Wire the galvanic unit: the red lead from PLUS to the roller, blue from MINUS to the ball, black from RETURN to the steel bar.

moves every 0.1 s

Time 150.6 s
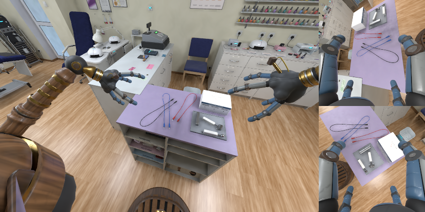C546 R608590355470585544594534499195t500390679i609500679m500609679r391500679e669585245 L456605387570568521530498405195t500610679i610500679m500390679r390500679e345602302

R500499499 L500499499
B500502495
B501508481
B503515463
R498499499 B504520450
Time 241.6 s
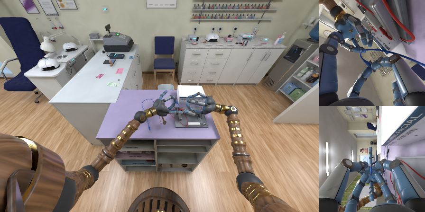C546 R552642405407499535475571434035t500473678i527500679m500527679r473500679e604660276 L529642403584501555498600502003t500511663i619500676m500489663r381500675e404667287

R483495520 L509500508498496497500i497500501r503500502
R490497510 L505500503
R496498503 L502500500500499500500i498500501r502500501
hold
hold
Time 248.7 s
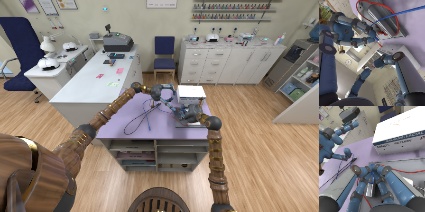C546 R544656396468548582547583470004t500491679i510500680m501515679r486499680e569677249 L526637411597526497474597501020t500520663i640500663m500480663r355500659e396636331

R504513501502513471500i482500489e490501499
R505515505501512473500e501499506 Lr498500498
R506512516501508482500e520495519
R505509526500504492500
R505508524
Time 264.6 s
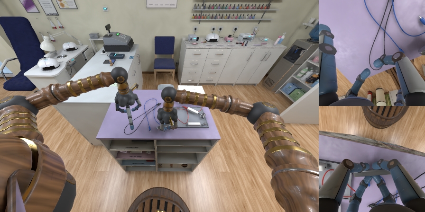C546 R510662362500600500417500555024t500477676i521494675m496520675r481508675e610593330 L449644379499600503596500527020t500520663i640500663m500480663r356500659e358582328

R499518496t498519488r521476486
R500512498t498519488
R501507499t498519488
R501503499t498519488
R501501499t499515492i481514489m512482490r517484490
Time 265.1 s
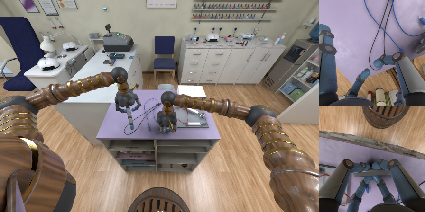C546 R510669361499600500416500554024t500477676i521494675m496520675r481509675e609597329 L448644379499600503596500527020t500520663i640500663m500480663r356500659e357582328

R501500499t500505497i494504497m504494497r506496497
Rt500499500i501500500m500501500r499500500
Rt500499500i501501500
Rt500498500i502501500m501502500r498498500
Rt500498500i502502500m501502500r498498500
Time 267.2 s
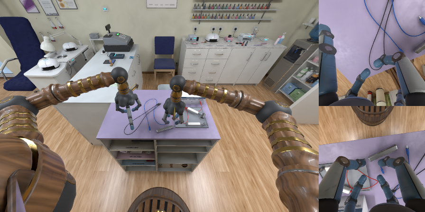C546 R521650369499600500445500584056t500462679i538500679m500537678r462500679e617589327 L448644379499600503596500527020t500520663i640500663m500480663r356500659e357582328

R522494513501531499500e510499494
R522495513500531499500e509501494
R522497513500531500500e508503494
R522497513500530500500e508504494
R523498513500530500500e507504494
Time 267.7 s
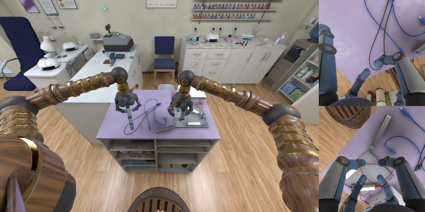C546 R533647377499600500502500600056t500462679i538500679m500537678r462500679e622589323 L448644379499600503596500527020t500520663i640500663m500480663r356500659e357582328

R523499513501531500500m500501501e507504494
R522499513501531499500e505504495
R523498513500531499500e504504496
R523498513500531500500e505504495
R523500513501531500500e505504495
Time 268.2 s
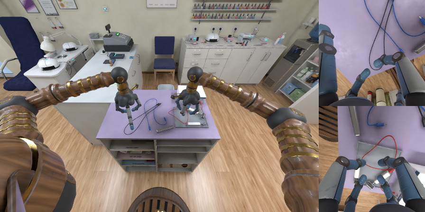C546 R545647384500600500555500584057t500462679i538500679m499538679r462500679e626592320 L448644379499600503596500527020t500520663i640500663m500480663r356500659e357582328

R522500513501530500500e503502497
R522500513500530500500
R523500513500530499500
R526501515501529499500
R528502517501525500500
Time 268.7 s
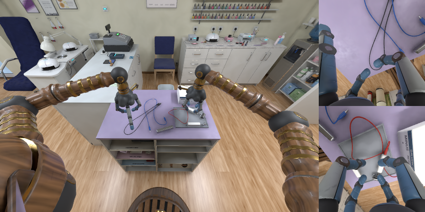C546 R559648394500600500594500533057t500462679i538500679m499538679r462500679e628594317 L448644379499600503596500527020t500520663i640500663m500480663r356500659e357582328

R526505515501516500500e502499499
R521507511501508500500
R512507506
R504506501
R500503499
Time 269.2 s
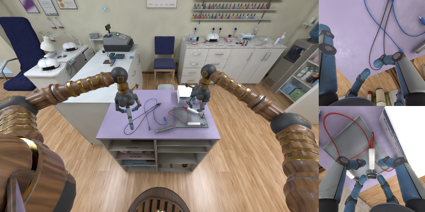C546 R568651399500600500598500518057t500462679i538500679m499538679r462500679e630595316 L448644379499600503596500527020t500520663i640500663m500480663r356500659e357582328

R500500499500500499500
hold
hold
R501506498
R500514498
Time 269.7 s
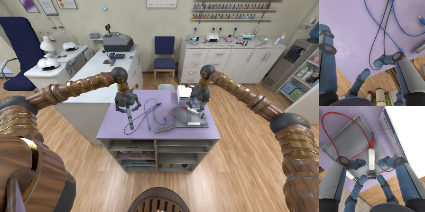C546 R568653399501600500598499518057t500462679i538500679m499538679r462500679e629596316 L448644379499600503596500527020t500520663i640500663m500480663r356500659e357582328

R500521499500500501500
R500525499
R501523498e497510498
R501517499
R501509499
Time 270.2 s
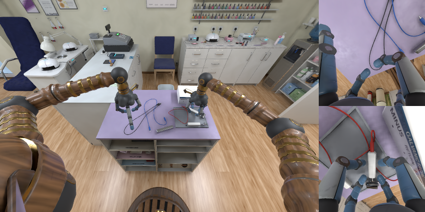C546 R568665399500600500598500518057t500462679i538500679m499538679r462500679e628602314 L448644379499600503596500527020t500520663i640500663m500480663r356500659e357582328

R500505498
hold
hold
Rt500502500i497500500m501496500r504500500
Rt500505500i495500500m501494500r506500500
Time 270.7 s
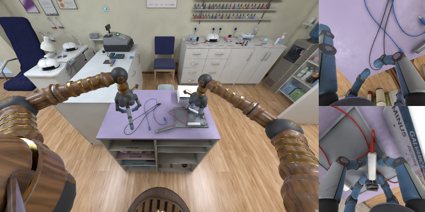C546 R568666399500600500598500518056t500462679i538500679m500538679r463500679e628603314 L448644379499600503596500527020t500520663i640500663m500480663r356500659e357582328

Ri495500500m500494500r506500500
Rt500505500i495500500m500494500r506500500
Rt500505500i495500500m500494500r506500500
Rt500505500i495500500m500494499r506500499
Rt500505500i494500500m500498499r506500499
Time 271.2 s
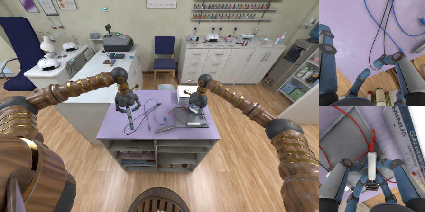C546 R568666399500600500598500518039t500471679i530500679m500529680r472500680e628603314 L448644379499600503596500527020t500520663i640500663m500480663r356500659e357582328

Rt500502500i499500499r501500499
Rt500507496i488500494m499486494r513500494
Rt500515492i476499487m499474487r524500487
Rt500520488i469499482m499467481r532501481
Ri472497484m497471483r528504483
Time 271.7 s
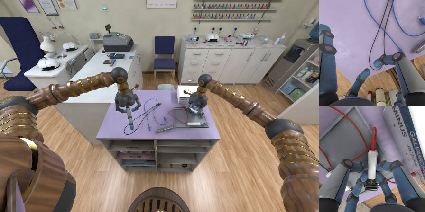C546 R568666399500600500598500518027t500475677i523506676m504522677r479494676e628603314 L448644379499600503596500527020t500520663i640500663m500480663r356500659e357582328

Ri475493486m495474484r525508485
Ri479488488m492477486r523511486
Rt500517490i482485489m490479487r524512485
Ri481484489m489479487
Rt500518490i481483489r524513485
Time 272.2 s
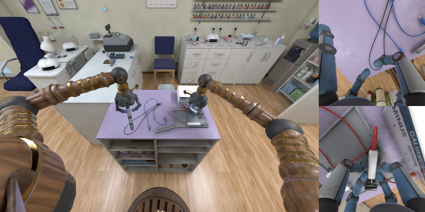C546 R568666399500600500598500518025t500476676i520507675m506520675r479494676e628603314 L448644379499600503596500527020t500520663i640500663m500480663r356500659e357582328

Ri481482489m488479487r524514485
Ri481480488m487479487r524515484
hold
R500498499i481478488m486479487r525517484
R500496499
R501492498t501519489m484479487r525518484
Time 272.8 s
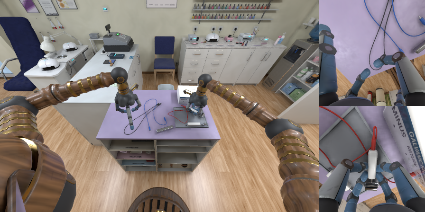C546 R567666399500600500598500518025t500475677i520507675m506520675r479494676e628602314 L448644379499600503596500527020t500520663i640500663m500480663r356500659e357582328

R501489496500498500500
R501489490500493500500t501519489i481478488m483479487r525520484
R500489484500486500500
R500492480500481500500t501519489m482479486r525521483e511494493
R501497478500477500500e511496492
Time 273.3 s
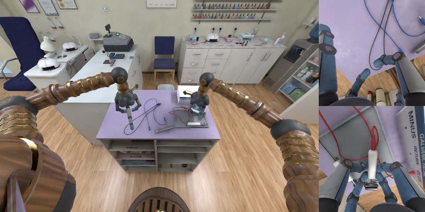C546 R567661393500600500593500537025t500476677i520507675m506521676r479495676e632600311 L448644379499600503596500527020t500520663i640500663m500480663r356500659e357582328

R501501478500476500500t501519489m480478486r525520483e510499491
R500504480499478501500e508500492
R500508484499484501500
R501511490500491500500t501518489i482477488m479478485
R500511494
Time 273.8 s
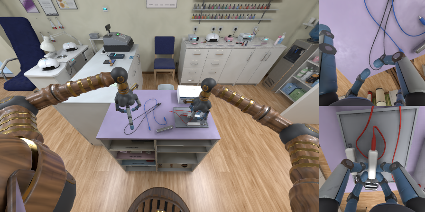C546 R567664384500600501575500566025t500476677i520507675m505521676r479495676e637601306 L448644379499600503596500527020t500520663i640500663m500480663r356500659e357582328

R500507497t501519489
R501504499499500500500
Rt501514492i485486491m487482489r521512487
R500500499t500505498i495496498m496494498r507504497
Rt500499500i501500500m500501500r499500500
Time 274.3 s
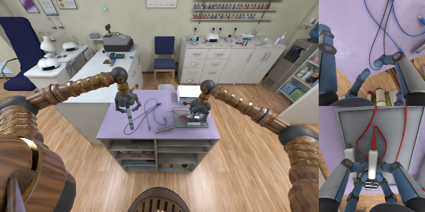C546 R567667384500600499574500567026t500476677i520507675m506521676r479495676e637602306 L448644379499600503596500527020t500520663i640500663m500480663r356500659e357582328

Rt500499500
Rt500498500i502499500m499502500r498501500
Rt500498500i502498500m498502500r497501500
Rt500497500i504498500m498504500r496502500
Rt500497500r496502500
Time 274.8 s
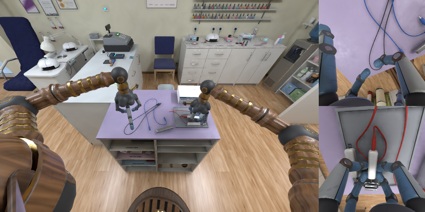C546 R567667384500600499574500567033t500472677i524508675m506524676r475494676e637602306 L448644379499600503596500527020t500520663i640500663m500480663r356500659e357582328

Ri503499500
Rt500500499i501500500r499500500
Rt500500501i502498501m499503501r497501501
Rt500498502i504496503m497505502r496503502
Ri505495503m496505502r495504502
Rt500498500i505496502m497504501
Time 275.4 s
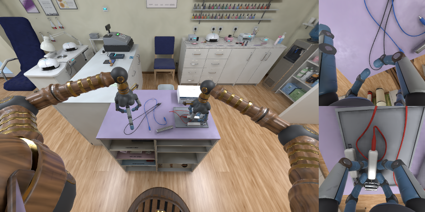C546 R567667384500600499574500567042t500469679i530503678m502530678r470498678e637602306 L448644379499600503596500527020t500520663i640500663m500480663r356500659e357582328

Rt500499500i503498501
Rt500499500
Ri501499500r499500500 L502499499
R501497499m499501500 L505500500
R501494499i501499500m499501500 L512501500501500500500
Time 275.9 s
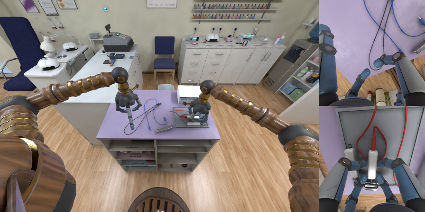C546 R567667384500600499574500567045t500468678i533501678m501532678r468499678e637602306 L449644380499600503596500527020t500520663i640500663m500480663r356500659e358582329

R500489499m499501501 L524502501502500500500
R500482499 L535503503505500499500
R502471499t500499500r499501500e502484505 L542504503513499496500
R503462498t500503500i497500500m500497500r503501500e503479506 L546505502518499494500
R504452498t500504500i496500500m500495500r504501500e504476505 L549506503516499495500
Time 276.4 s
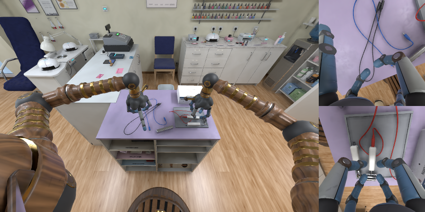C546 R568654384500600500574500567046t500468678i533500678m500533679r467500678e638595307 L468646382504598520596491527020t500520663i640500663m500480663r356500660e366585337

R506450497500500500500m500495500e505470505 L552506504508499497500e538514527
R508457498t500501500i499500500m500498500r501500500e508461503 L551507507495499501500
R509468499t500506498i491500497m500491496r509500497e506468502 L550509508486499504500
R507480499t500502500i498500500m500498500r502500500e503484500 L551510508485499504500
R503490498t500506498i491500496m500490496r509500496e500494501 L548514506488499503500
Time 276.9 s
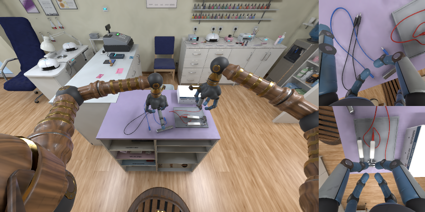C546 R571634383500600500574500567031t500474677i525500677m500525677r475500677e642580308 L496652386500600510595497530020t500520663i640500663m500480663r356500660e395589355

Rt500498502i503500502m500503502r497500502e499497502 L536520503493500501500
R499498498t500502499i496500499m500496498r504500499 L522522501
Rt500497501i504500502m500505502r496500502 L509516500
Ri502500501 L501508499
Rm500504502 L498503499
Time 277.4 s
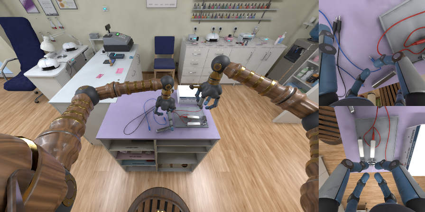C546 R571632383500600500574500567032t500474678i525500678m500525678r475500678e642579308 L508661387499600503595500530020t500520663i640500663m500480663r356500660e408593359

Rr498500501 L498501499501500500500
L499500499
hold
hold
hold
R498499499 L498499500
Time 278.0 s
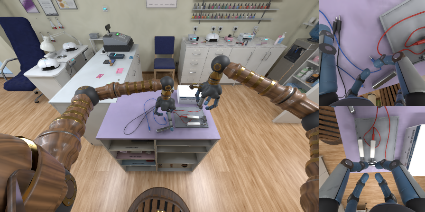C546 R571632383500600500574500567034t500473678i526500678m500527679r473500679e642579308 L508661387499600504595500530020t500520663i640500663m500480663r356500660e407593359

hold
hold
R499499499 L499499499
hold
hold
L500504498499501500500
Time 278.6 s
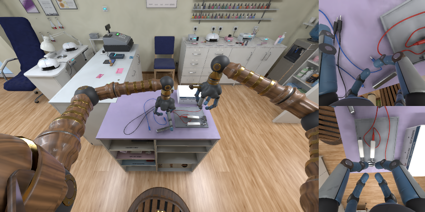C546 R571632383500600500574500567034t500473678i526500678m500527679r473500679e642579308 L507661387499600504595500530020t500520663i640500663m500480663r356500660e407593359

L501510498499504500500
L501517498498506499500
L501521498497508499500
L500520498498507499500
L500515498
